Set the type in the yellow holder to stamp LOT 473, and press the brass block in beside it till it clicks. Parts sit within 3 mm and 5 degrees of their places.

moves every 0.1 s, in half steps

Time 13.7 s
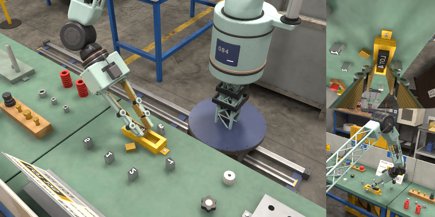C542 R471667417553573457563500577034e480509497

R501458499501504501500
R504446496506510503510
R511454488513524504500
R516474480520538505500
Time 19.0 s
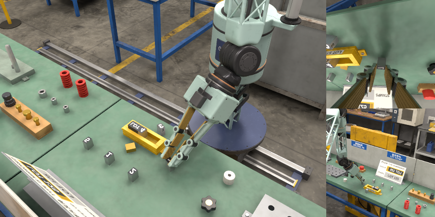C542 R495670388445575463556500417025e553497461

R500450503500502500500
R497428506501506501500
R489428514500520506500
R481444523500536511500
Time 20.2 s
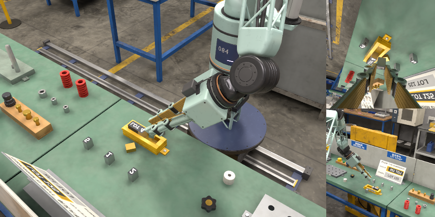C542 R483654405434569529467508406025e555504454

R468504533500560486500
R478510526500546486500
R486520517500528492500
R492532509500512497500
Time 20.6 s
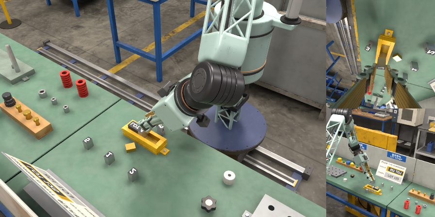C542 R478656411454575548439513422025e543512452

R496534504
R499526501
R500512500499500501500
R501502499
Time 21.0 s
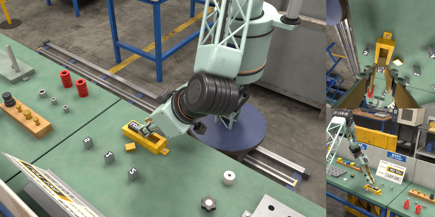C542 R477661411455574549437512423025e542515450

hold
R500500500
hold
hold
R499502501501500499500
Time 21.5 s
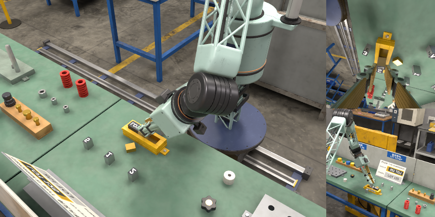C542 R477661411455575549437512423025e541515450

R499504501
R499506501
R499504499
R497504497
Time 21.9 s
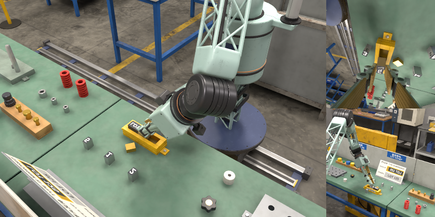C542 R477662411455575549437513423025e541516449

R499504499499500501500
R501506501496500502500
R503508503493500504500
R502510504492500506500
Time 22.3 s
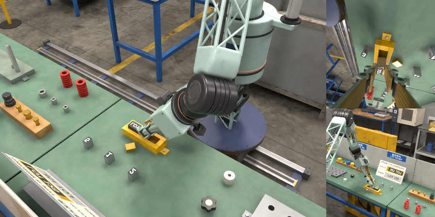C542 R477664411454575547438510423025e541515450

R503510503492502506500
R503510503492502506500
R503510503493502504500
R500512506
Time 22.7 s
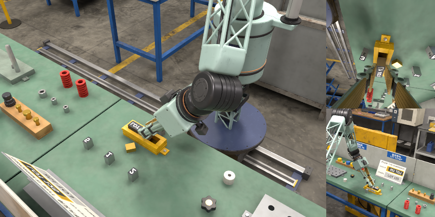C542 R478666412450576542437502422025e543513451

R497510506499500501500
R497508503
R499504501500500500510
R499502501500500500508
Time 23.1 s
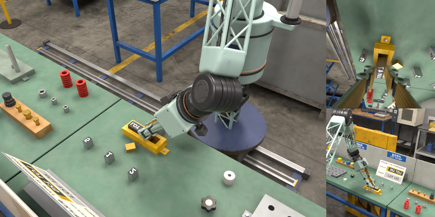C542 R477668413450576542437501422025e543514450

hold
R500500500
hold
hold
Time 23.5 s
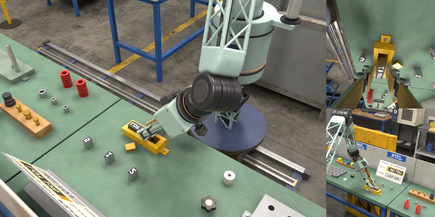C542 R477668413450576542437501422033e543514451

hold
R500492500
R500480500
R501460501501496501500
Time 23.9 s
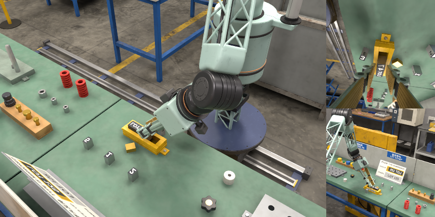C542 R477665413449576542437501422033e543513451

R503448503502490504511
R509456505505474510500
R514476511509458514500
R520494514512444517500
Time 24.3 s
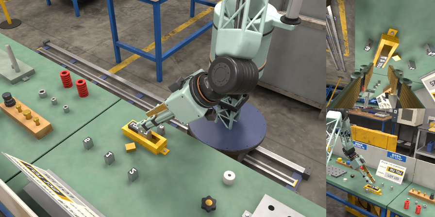C542 R479658414437570532455500411044e549504455

R520498516510436515500
R519498518509436508500
R517498519507438501500
R516498518506442494500
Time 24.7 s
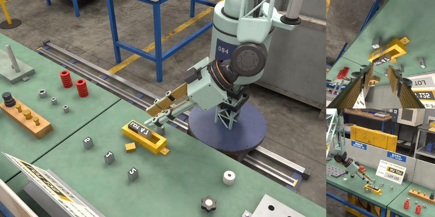C542 R483658418424565503499504400044e557496461

R516498518503448489500
R512498517501452484500
R510500515502454483500
R509502517501458482500
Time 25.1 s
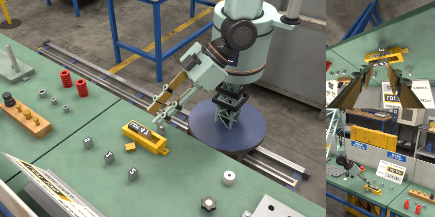C542 R486657422433572479534504406044e553485472

R510508515501462482500
R507518513500470483500
R504528507501480487500
R499528501501490493500
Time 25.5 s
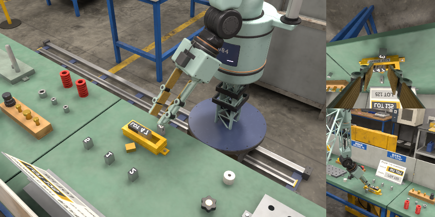C542 R487662424445577468551501414044e545481479

R497516500
R499508499
hold
hold
hold
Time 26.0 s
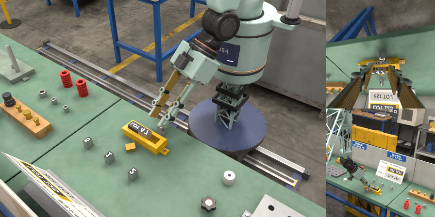C542 R487663424446578468551500414044e543483478

R500504500
R500510500
R500514500
R500514500
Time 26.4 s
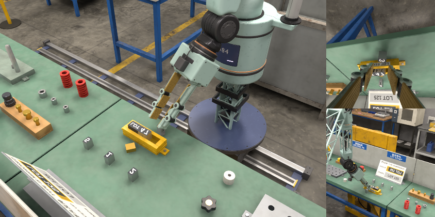C542 R487665424446578468551500414044e543484476

R501516499
R501518499
R500518500
R499516501500500500492
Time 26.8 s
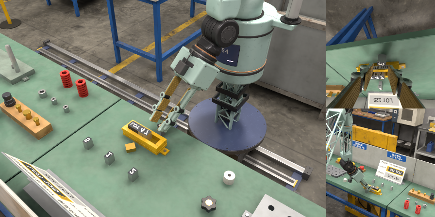C542 R487669424446578468551500414044e542487474

R500514500
R500510500
R501506501
hold
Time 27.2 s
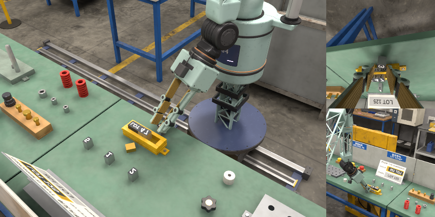C542 R487671424446578468551500414036e541489472

hold
R500500500500500500485
hold
hold
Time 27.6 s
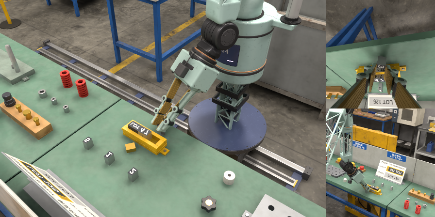C542 R487671424446578468551500414025e541489472

hold
hold
R500500500500500500494
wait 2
R500490500
R500478500
R500450500501500499500
R498430496503496497500
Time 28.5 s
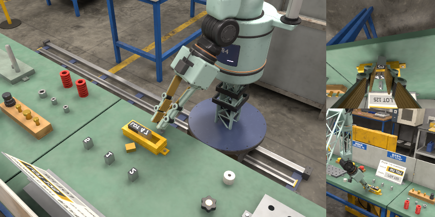C542 R487666424446578468551500414025e543485475

R497426494510484493500
R494440492517472488500
R491464489519462485500
R491482486517458485500
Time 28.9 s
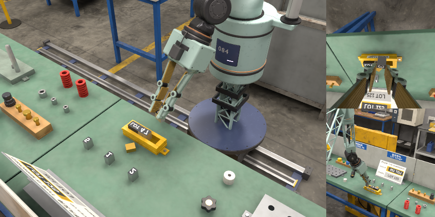C542 R486654422457584468565505424025e542474490

R490496485514456485500
R491498486512454484500
R493496487511454486500
R491496489508456486500
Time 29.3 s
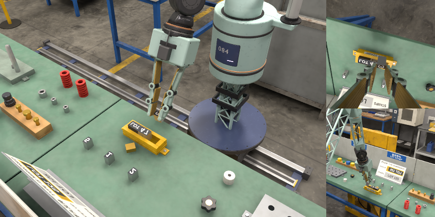C542 R485654420476591466586504449025e534473496

R493496490505462489500
R493496490501468490500
R493494485498470493500
R496500493501470493500
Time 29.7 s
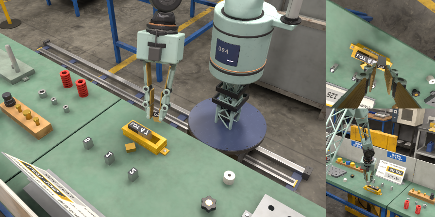C542 R484653418491593465596499472025e527474498

R493500487498460490500
R491500489497446486500
R488498483491438483500
R488502483487434482500
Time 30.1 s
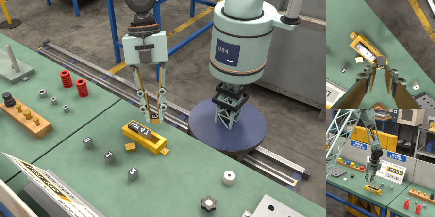C542 R482653415511593464599491506025e517479499

R488502483483434483500
R488504483480434484500
R490504485476436485500
R490506485473438485500
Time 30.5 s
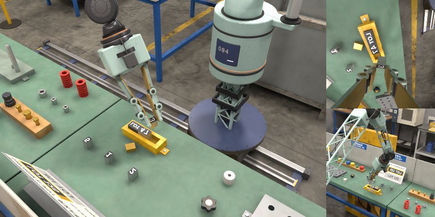C542 R480653412538586465584484552025e501490496

R493508487474448487500
R494514489480462489500
R498524493486478492500
R497534497
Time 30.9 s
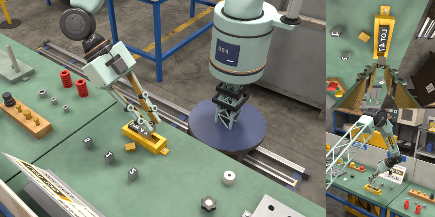C542 R479656410554578468563488576025e491503492

R500536500496498499500
R500524500499500501500
R500512500
hold
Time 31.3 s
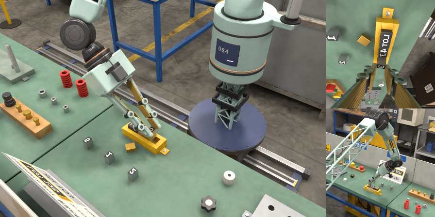C542 R479661410555577467563489577025e488506491

hold
hold
R500502500
R499502501
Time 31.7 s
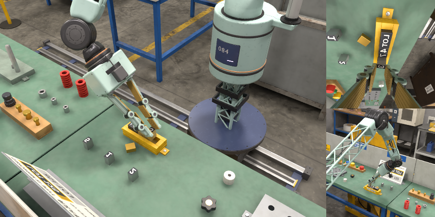C542 R479661410554577467563489577025e488506490

R499504501
R499504501
R499506499501500501500
R499504499
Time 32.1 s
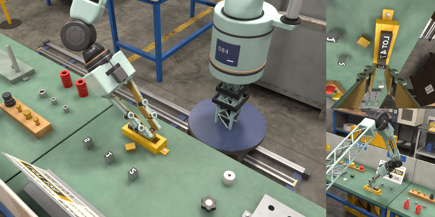C542 R478663410554577467563489577025e488507490

R499504499
R499506501497500503500
R502510504493500504500
R502510504490502507500
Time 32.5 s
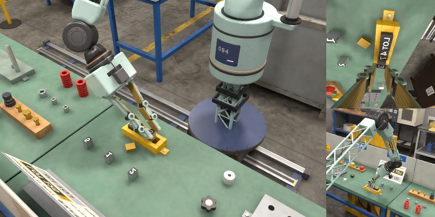C542 R479664410553578465563492577025e488507490

R502510504492500506500
R502510504493498507500
R502510504494498506500
R500510503
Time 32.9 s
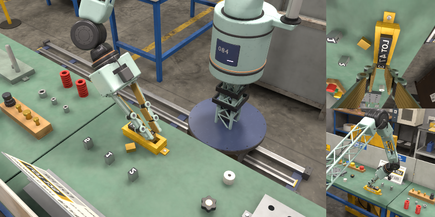C542 R479666411549578460564500577025e489505492

R496510504
R497508503500498500500
R499504501500500500510
R499502501500500500509
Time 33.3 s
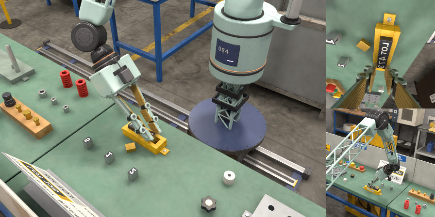C542 R479668411549577460563500577025e488506492

hold
hold
hold
hold
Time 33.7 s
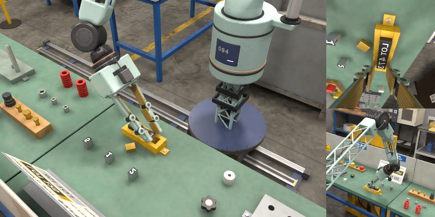C542 R479668412549577460563500577034e487506492

R500498500
R500490500
R500478500
R496460499499496501500
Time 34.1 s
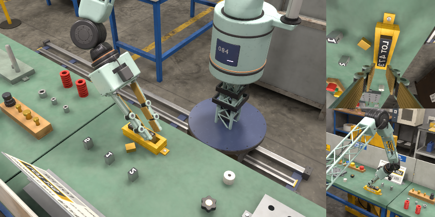C542 R479665412549578460563500577034e488504492

R491448497499490501510
R476456494496474499500
R463476490494460497500
R450496486494446497500
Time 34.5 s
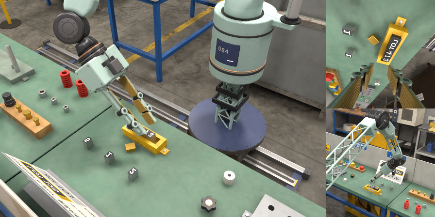C542 R473657410556577468546503589044e487505493

R450498486494438500500
R446502484497434503500
R449504484502434504500
R453510483504438504500
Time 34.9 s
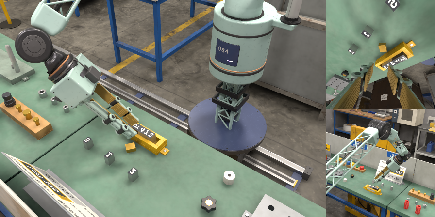C542 R462656407562578496502504600044e481524482

R459520486506446506500
R470534491506460506500
R484540493504476504500
R493536496503488503500
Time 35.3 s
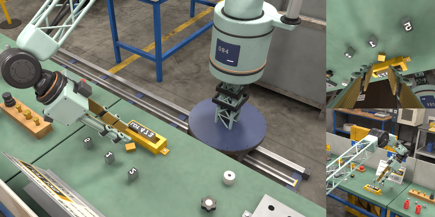C542 R456663405559580514477500597044e480542471

R499524499
R500508500
hold
hold
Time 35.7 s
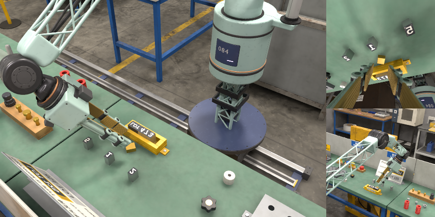C542 R456665405558580515476500597044e480545470

hold
R500506500
R500512500
R503518500
